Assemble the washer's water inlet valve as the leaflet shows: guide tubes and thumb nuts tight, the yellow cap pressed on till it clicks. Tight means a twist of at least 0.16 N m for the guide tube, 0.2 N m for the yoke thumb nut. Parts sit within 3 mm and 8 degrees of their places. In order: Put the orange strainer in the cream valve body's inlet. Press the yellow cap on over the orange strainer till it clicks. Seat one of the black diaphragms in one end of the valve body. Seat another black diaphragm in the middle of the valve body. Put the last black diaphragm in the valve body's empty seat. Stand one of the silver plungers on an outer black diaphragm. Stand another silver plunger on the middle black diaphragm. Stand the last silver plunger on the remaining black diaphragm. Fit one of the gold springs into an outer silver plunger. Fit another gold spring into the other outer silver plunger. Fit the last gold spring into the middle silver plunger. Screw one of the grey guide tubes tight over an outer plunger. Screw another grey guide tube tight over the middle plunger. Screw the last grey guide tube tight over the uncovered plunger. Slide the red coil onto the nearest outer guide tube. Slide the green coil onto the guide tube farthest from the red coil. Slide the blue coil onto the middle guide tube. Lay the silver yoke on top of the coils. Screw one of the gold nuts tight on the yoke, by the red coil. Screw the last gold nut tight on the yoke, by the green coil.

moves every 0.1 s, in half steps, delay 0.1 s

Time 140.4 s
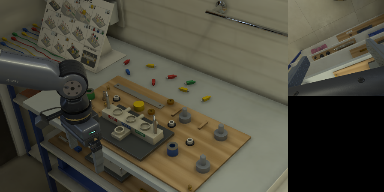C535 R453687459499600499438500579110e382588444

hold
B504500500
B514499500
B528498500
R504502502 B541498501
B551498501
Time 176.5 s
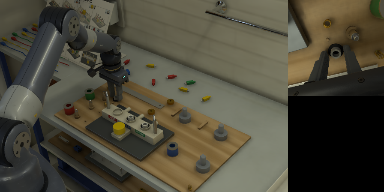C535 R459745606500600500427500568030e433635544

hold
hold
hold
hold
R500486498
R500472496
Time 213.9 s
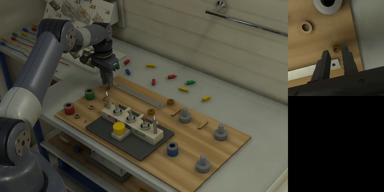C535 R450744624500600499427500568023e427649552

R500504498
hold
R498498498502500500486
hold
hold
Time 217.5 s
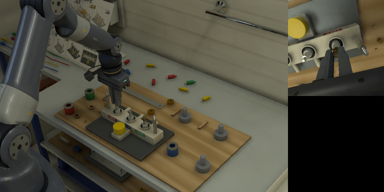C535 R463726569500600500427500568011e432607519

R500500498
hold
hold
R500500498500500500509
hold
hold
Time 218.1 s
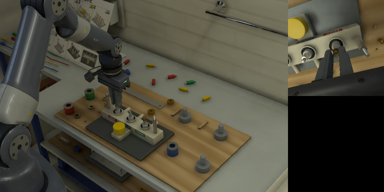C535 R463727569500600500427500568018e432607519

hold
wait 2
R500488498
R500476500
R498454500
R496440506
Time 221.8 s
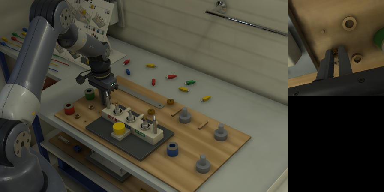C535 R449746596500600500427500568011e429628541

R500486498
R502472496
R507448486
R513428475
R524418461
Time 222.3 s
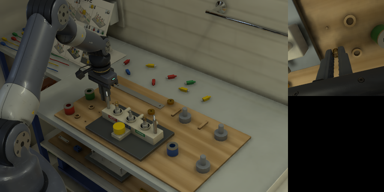C535 R451738595500600500427500568011e428624538

R531418452
R533422450
R533426450
R531438450
R529460452
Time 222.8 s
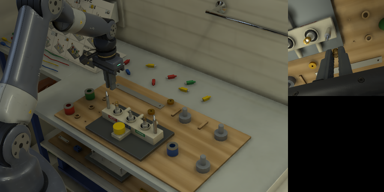C535 R459717582500600501427499568011e429609523

R535482444
R544500432
R548510427
R548516425500500498500
R539522438
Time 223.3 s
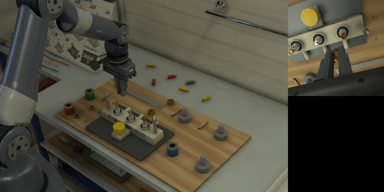C535 R470715565499600501427499568011e432603513

R526524459
R513516479
hold
hold
hold
R498514500
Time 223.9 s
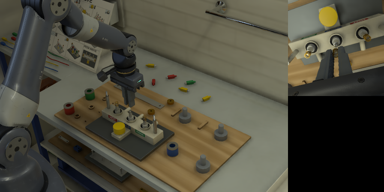C535 R475720558500600501427500568011e436603510

R498528500
R500526498498500500500
R500516498
R500512500
R498514498
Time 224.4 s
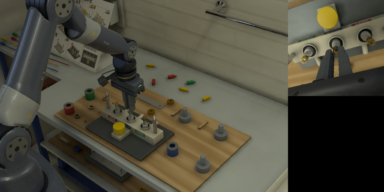C535 R475725558500600500427500568011e438605513

hold
R500502498
hold
hold
R500498498502500500509
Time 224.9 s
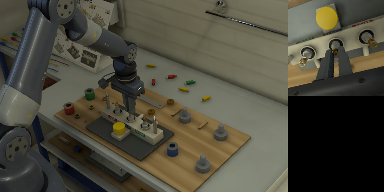C535 R475727558500600500427500568011e439606514

hold
R498500498500500500500
hold
R500498498
hold
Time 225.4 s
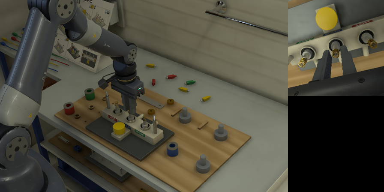C535 R475727558500600500427500568020e439606514

hold
hold
R500488498
R502476498
R514468495500498500500
R531466492500494500500
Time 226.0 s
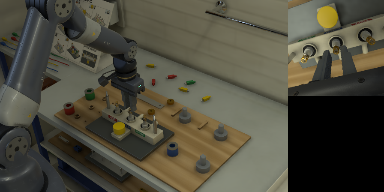C535 R476724558500600500427500568020e438605513

R559478485500488500500
R585494481500482500518
R597506477500480500500
R597510477500480498500
R600510475500480498500
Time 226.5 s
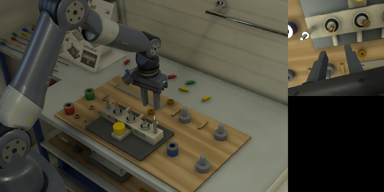C535 R496721554500600500418500557038e446608510

R600510475500480500500
R601510478500480500500
R599510477500480498500
R600510475500480498500
R597510477500480498500
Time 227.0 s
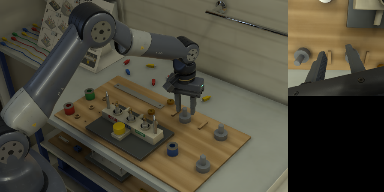C535 R521724548499600500409499541038e462621508

R597512477500480498500
R595514477500480498500
R575520482500484498500
R549524489500490498500
R524514495
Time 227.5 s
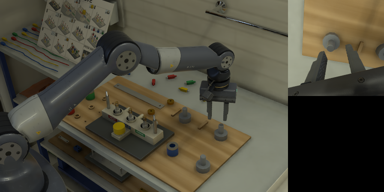C535 R548729543499600500403499523038e476640507

hold
hold
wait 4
R498498500
hold
hold
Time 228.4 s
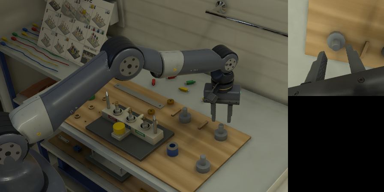C535 R550730543500600500403500523038e478645507

hold
R498516500500500500491
R498534500
R498542500
R498538498
R498528498
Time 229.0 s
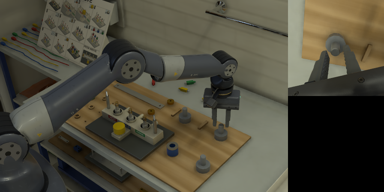C535 R550736543500600500403500523029e479648507

R500516498
hold
hold
R498498500500500500471
hold
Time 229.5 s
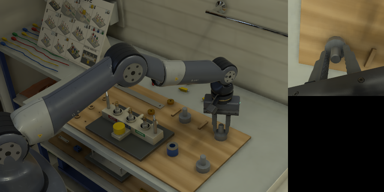C535 R550740543500600500403500523029e480650507

hold
hold
hold
hold
R498486498
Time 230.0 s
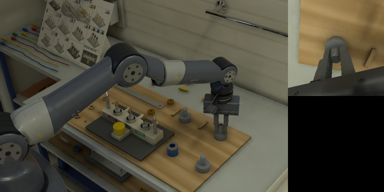C535 R550740543500600500403500523017e479650508

R496472500
R478454501500496500500
R458442502500492500500
R434438504500488500500
R416444505500484500500
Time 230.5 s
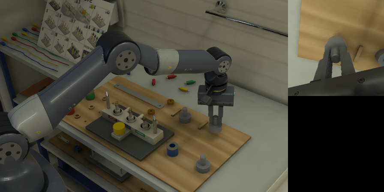C535 R543730543500600500402500519017e476640507

R408446505500480500500
R406446505500480502500
R408448505500482502500
R410448505498482502500
R408448505498482500500
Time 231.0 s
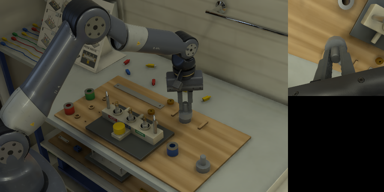C535 R518716545500600500400500501017e459616505

R405450507500482500500
R404466505500480502500
R404486505500480502500
R418510505500484502500
R440532503500488502500
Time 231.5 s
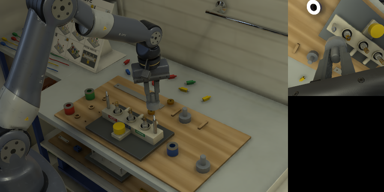C535 R495707546501600500401500484017e441601502

R470550500
R490554499
R498536500
hold
hold
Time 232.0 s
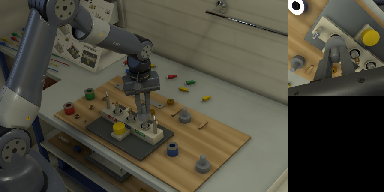C535 R487719547499600500402499479017e441603505

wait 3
R500498496
hold
hold
R500500498
hold
hold
R498500498
R498506500
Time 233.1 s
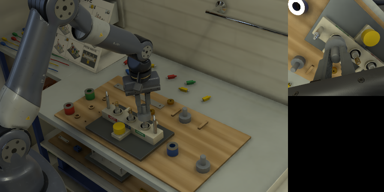C535 R487718547500600500402500479017e441603505

R500510500
R500510500
R500510498
R498510498
R498510498
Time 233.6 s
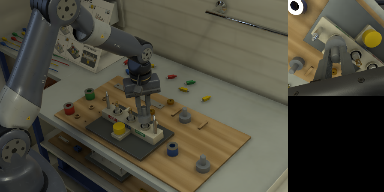C535 R487721547500600500402499479017e442604506

R498510498
R500510498
R500510498
R500510500
R500510498
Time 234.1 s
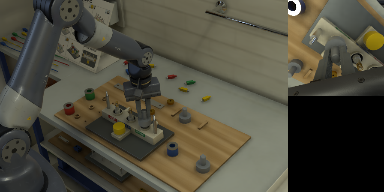C535 R487724547500600500402499479017e444605507

R500508498
R498506498
R498506498
R500508498
R500506498
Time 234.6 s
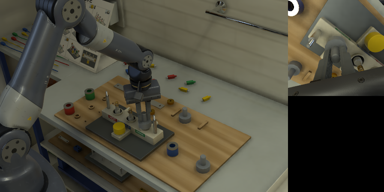C535 R487727547500600500402499479017e445607508

hold
hold
R500502498500548500500
R500502498502598500500
R500502498502614500500
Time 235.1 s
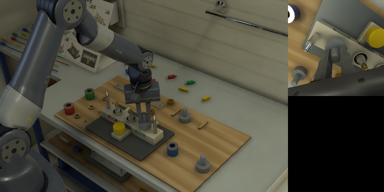C535 R487728547500600500400500504017e445607508

R498502498500616500500
R498502498502618500500
R498502498502618500500
R498502498502616502500
R498502500502616502500
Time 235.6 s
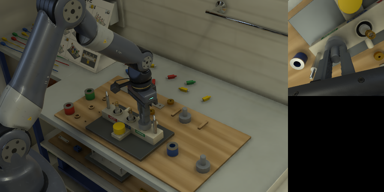C535 R487728547501600500457501590017e445607508

R498502500502618502500
R498502500502618502500
R498502500502618502500
R498502500502618500500
R498502502502616500500
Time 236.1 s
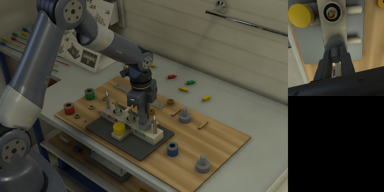C535 R487728546500600499562501578017e445607509

R498502502504614500500
R498502502504618500500
R498502502504618500500
R500502502502616500500
R500502502502608500500
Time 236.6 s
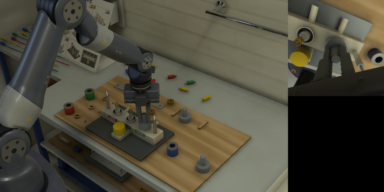C535 R487728546500600499600500492017e445607508

R500502502502568500500
hold
R500502502502506500500
hold
hold
